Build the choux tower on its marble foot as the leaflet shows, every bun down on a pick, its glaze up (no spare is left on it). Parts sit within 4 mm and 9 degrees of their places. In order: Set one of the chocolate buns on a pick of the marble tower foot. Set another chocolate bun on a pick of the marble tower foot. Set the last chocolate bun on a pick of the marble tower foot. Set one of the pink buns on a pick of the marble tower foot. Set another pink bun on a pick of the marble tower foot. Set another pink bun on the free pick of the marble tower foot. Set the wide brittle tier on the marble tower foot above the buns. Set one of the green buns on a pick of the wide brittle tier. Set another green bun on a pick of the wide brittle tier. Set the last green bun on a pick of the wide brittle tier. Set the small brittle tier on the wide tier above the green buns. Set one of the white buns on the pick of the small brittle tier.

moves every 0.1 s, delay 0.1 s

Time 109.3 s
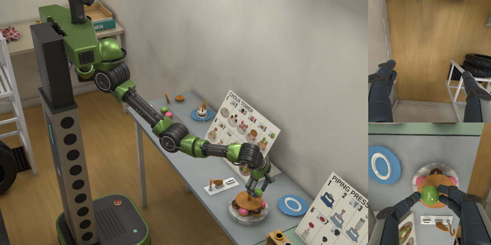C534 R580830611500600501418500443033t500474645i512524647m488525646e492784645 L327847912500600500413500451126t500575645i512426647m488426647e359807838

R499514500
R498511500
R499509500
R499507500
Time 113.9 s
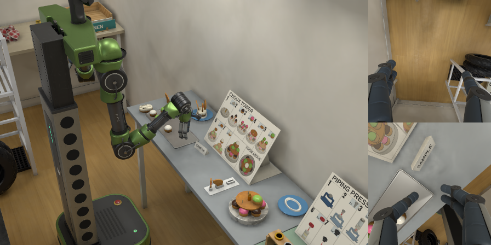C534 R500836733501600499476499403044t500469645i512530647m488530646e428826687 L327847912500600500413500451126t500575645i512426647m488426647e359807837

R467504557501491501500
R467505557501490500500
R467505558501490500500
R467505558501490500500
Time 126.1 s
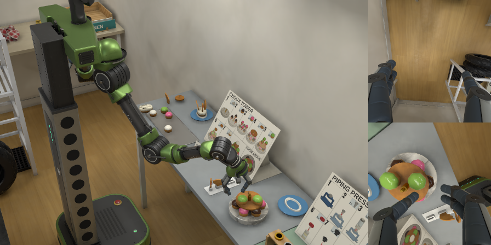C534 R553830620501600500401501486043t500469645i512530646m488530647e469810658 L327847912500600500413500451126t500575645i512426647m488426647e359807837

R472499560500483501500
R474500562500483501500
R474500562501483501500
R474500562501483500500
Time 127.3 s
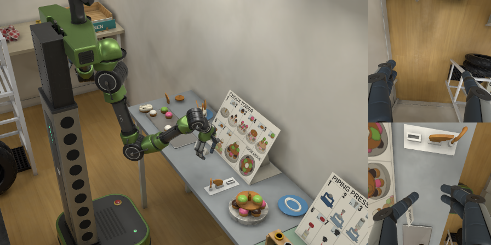C534 R526832686500600499429500430043t500469645i512530646m488530647e442824683 L327847912500600500413500451126t500575645i512426647m488426647e359807838

R474505560501483501500
R475505560501483500500
R475505560501484500500
R475504560501484500500
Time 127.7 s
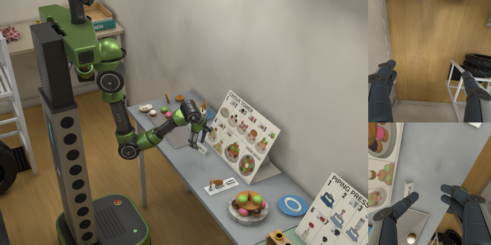C534 R516834708500600499445499417043t500469645i512530646m488530647e435825687 L327847912500600500413500451126t500575645i512426647m488426647e359807838

R475504560501483500500
R475504560501483500500
R475504560501483500500
R475504560501483501500
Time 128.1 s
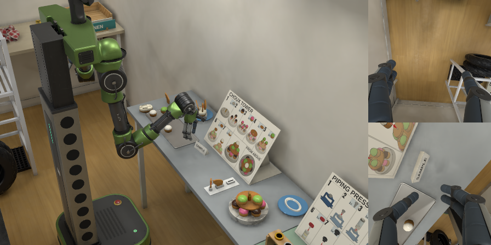C534 R507835730500600499463499407043t500469645i512530646m488530647e432826689 L327847912500600500413500451126t500575645i512426647m488426647e359807837

R475504560501483501500
R475504560501483501500
R475504560501483500500
R476504560502483500500
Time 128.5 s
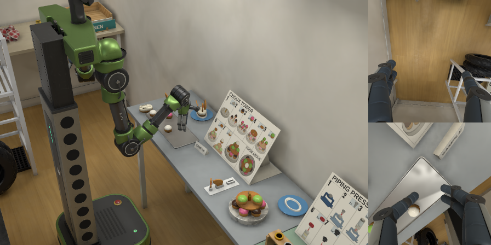C534 R498837751500600499484499401043t500469645i512530646m488530647e434825692 L327847912500600500413500451126t500575645i512426647m488426647e359807837

R476504560502484500500
R475504560501484500500
R475504561501483500500
R475503561501483500500
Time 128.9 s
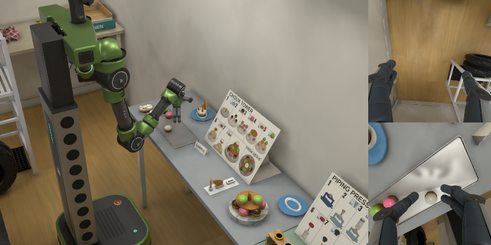C534 R489838773500600499504499400043t500469645i512530646m488530647e438824700 L327847912500600500413500451126t500575645i512426647m488426647e359807837

R475503561501483501500
R475503560501483501500
R475504560501483500500
R475505560501483500500
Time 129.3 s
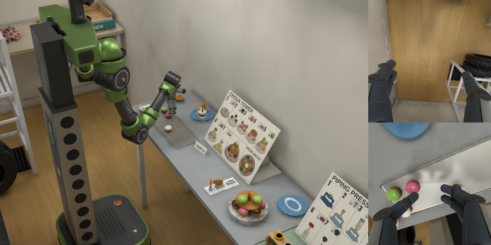C534 R479840795500600499526499403043t500469645i512530646m488530647e442820712 L327847912500600500413500451126t500575645i512426647m488426647e359807837

R476505558501484500500
R480505549501486500500
R484504537501490500500
R491502521501494500500
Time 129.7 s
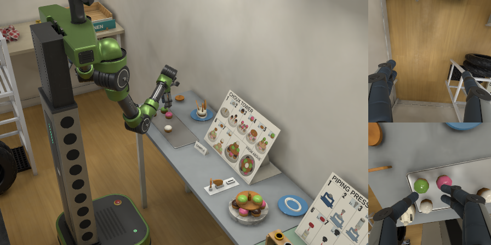C534 R472842814500600499542499409043t500469645i512530646m488530647e443815725 L327847912500600500413500451126t500575645i512426647m488426647e359807837

hold
hold
hold
hold
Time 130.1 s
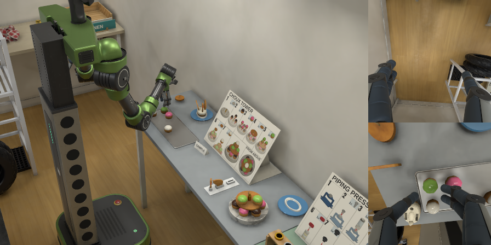C534 R471842816500600500544500410044t500469645i512530646m488530647e444815726 L327847912500600500413500451126t500575645i512426647m488426647e359807837

hold
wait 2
R500499497
hold
hold
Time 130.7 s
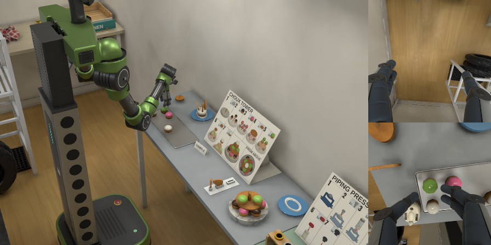C534 R471842816500600500544500410044t500469645i512530646m488530647e444815726 L327847912500600500413500451126t500575645i512426647m488426647e359807837

hold
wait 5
R499511499
R499522499
R499526499
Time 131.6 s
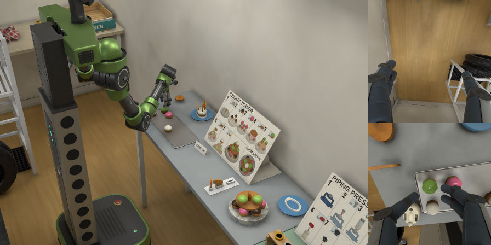C534 R471846816500600500544500410044t500469645i512530646m488530647e443815725 L327847912500600500413500451126t500575645i512426647m488426647e359807837

R500522499
R500517499
R500513498
hold
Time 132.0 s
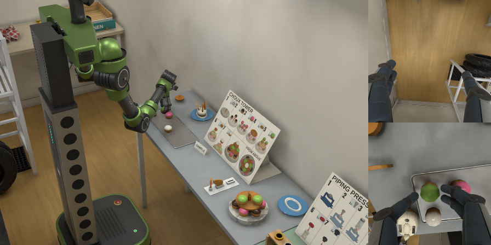C534 R471853816500600500544500410044t500469645i512530646m488530647e443816724 L327847912500600500413500451126t500575645i512426647m488426647e359807837

hold
R499500499
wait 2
R500499499t500503500i500496500m500496500
Rt500504500i500495500m500495500
Rm500495500
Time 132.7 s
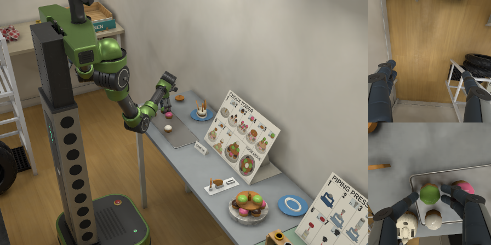C534 R471854816500600500544500410041t500470645i512528646m488528647e442816724 L327847912500600500413500451126t500575645i512426647m488426647e359807837

Rt500504500i500495500m500495500
Rt500499500i500495500m500501500
Rt500500501i500499500m500499500
Rt500503499i500499499m500497499
hold
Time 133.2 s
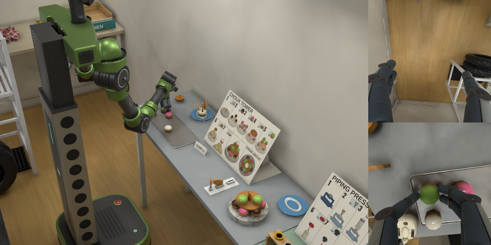C534 R471854816500600500544500410037t500471646i512525647m488526647e442816724 L327847912500600500413500451126t500575645i512426647m488426647e359807837

R500497499t500505499
R500488499t500503500i500498500
R501476497
R506469487500503500500
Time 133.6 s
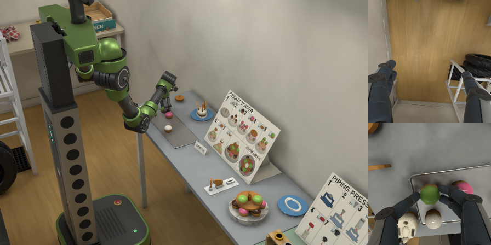C534 R471852816500600500544500410035t500473645i512525646m488525647e443816724 L327847912500600500413500451126t500575645i512426647m488426647e359807837

R512468473500507500500t500503499m500497499
R520471459500511500500
R525473450500513500500
R528478444500515500500
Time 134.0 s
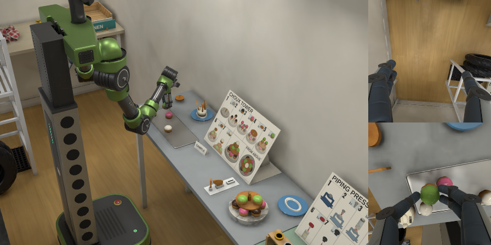C534 R476841806500600500536500407034t500473645i512525646m488525646e443818718 L327847912500600500413500451126t500575645i512426647m488426647e359807837

R529483442500515500500
R530489441499515500500
R530492441499515500500
R530494440499516500500
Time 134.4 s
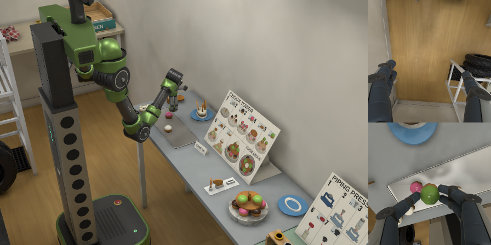C534 R487835786500600501518501402034t500474645i512525646m488525646e443821708 L327847912500600500413500451126t500575645i512426647m488426647e359807837

R530495440499516500500
R530496439499516500500
R530495440500515500500
R530495440500515500500
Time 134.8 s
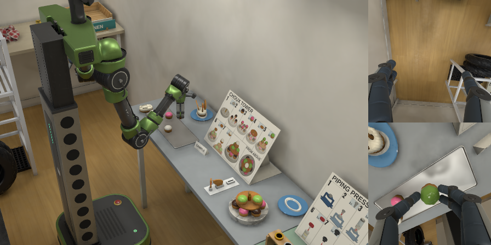C534 R498833765500600501498501400034t500474645i512524646m488525646e441823699 L327847912500600500413500451126t500575645i512426647m488426647e359807837

R530495440499515500500
R530496440499516500500
R530496440499516500500
R530495440499515499500
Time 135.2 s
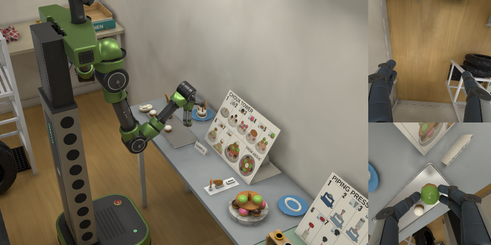C534 R509832744499600501479501402034t500474645i512524646m488525646e442824694 L327847912500600500413500451126t500575645i512426647m488426647e359807837

R530495440499515499500
R530495440499515500500
R530495440500516500500
R531495440500516500500
